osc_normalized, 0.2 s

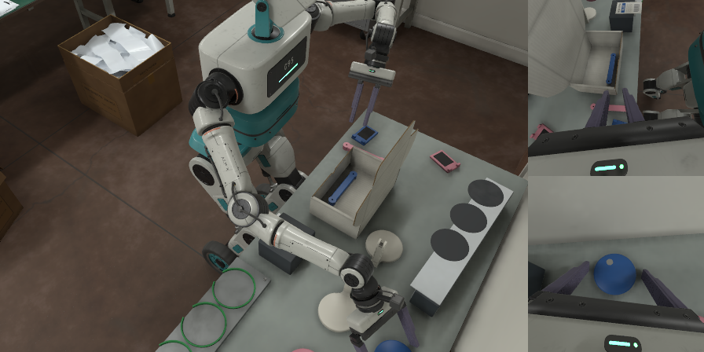R 749 -452 19, 61 -19 -77, -29 -96 0, 124. L 353 93 156, 12 -58 -81, -98 -21 0, 31. Base. Camera 693 -909 1141, -36 52 -78, 82 57 -1

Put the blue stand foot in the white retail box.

[-0.001, 0.000, 0.004, 0.000, 0.000, 0.000, -0.31, 0.000, 0.000, 0.000, 0.000, 0.000, 0.000, 0.51, 0.000, 0.000, 0.000]
